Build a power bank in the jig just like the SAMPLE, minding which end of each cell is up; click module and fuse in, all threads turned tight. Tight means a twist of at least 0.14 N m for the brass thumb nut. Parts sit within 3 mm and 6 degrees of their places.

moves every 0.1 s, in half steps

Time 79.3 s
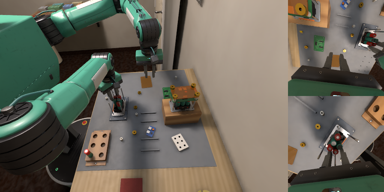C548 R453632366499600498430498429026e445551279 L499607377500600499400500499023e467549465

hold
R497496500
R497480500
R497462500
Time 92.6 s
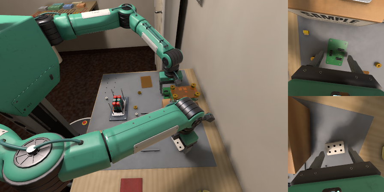C548 R528642311501600500538499408079e443570272 L526642383501600499400501498080e471565457

hold
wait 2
R503510503500502500500
R506520508
R502522506
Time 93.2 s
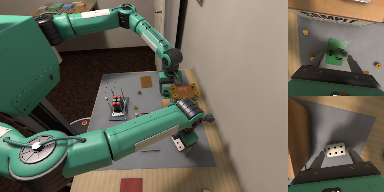C548 R529644312501600500537499407079e444571274 L526642383501600499400501498080e471565457

R498514501500500500500
R496506498
hold
hold
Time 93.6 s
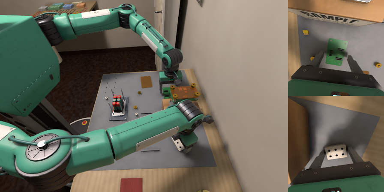C548 R529646312501600500537499407079e444573275 L526642383501600499400501498080e471565457

R499498498500500500460
R499498498500500500460
R497498500500500500460
R496498498500500500490
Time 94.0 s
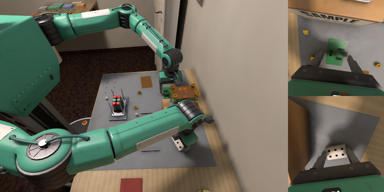C548 R529646312500600500537500407065e444573276 L526642383501600499400501498080e471565457

R496498498500500500490
R496498498500500500490
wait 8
R496474498
R496446498
R496416498
